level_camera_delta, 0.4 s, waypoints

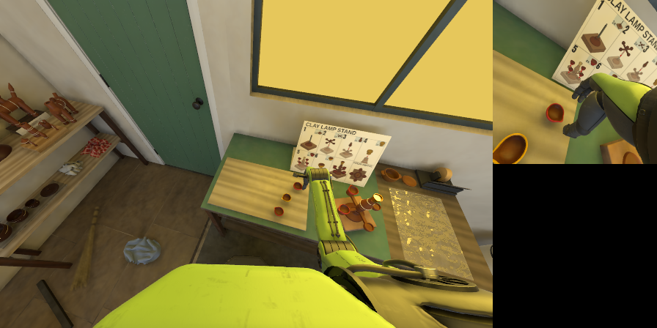R 305 758 406, -1 100 -8, 39 8 92, 60, tips 14 9 124, 23 84 125, 6 84 125, -10 40 66. Base. Camera 1674, 0 83 56, 100 0 0

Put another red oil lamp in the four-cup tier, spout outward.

R483525508501496502501t500500500i500500500m500500500r500500499 B500500500
